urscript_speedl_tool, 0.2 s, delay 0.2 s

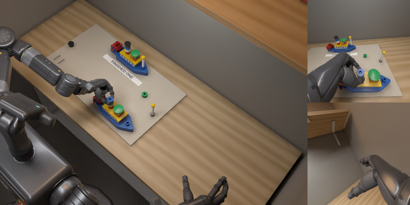R 183 1000 356, 29 33 90, 92 -34 -17, 96, tips 15 -12 123, 21 106 124, 4 106 125, -13 107 122, -28 104 102. L -148 1272 813, 48 84 -24, -45 1 -89, 13, tips 15 -26 124, 15 -63 125, 7 -45 63, -10 -42 56, -22 -42 51. Base. Camera 1405, 3 85 53, 100 -3 0

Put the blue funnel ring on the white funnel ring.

speedl(in_tool([0.000, 0.000, 0.000, 0.00, 0.00, 0.00]), a=5) # right
rq_move(0) # right
set_thumb([0.000, 0.000, 0.000]) # right
set_index([0.000, 0.000, 0.000]) # right
set_middle([0.000, 0.000, 0.000]) # right
set_ring([0.000, 0.000, 0.000]) # right
set_little([0.000, 0.000, 0.000]) # right
speedl(in_tool([-0.009, 0.000, 0.013, 0.00, 0.00, 0.00]), a=5) # left
rq_move(255) # left
set_thumb([0.000, 0.000, 0.000]) # left
set_index([0.000, 0.000, 0.000]) # left
set_middle([0.000, 0.000, 0.000]) # left
set_ring([0.000, 0.000, 0.000]) # left
set_little([0.000, 0.000, 0.000]) # left
set_base([0.000, 0.000, 0.00])
